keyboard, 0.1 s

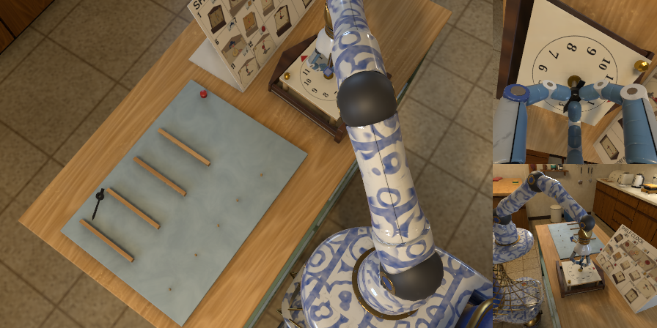R 184 1090 677, 1 100 -3, -71 3 71, 14, tips 0 -14 133, 13 7 132, -13 7 132. Base. Camera 1213, -2 93 36, 100 3 0

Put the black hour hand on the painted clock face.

> d1 f1 w1 x14
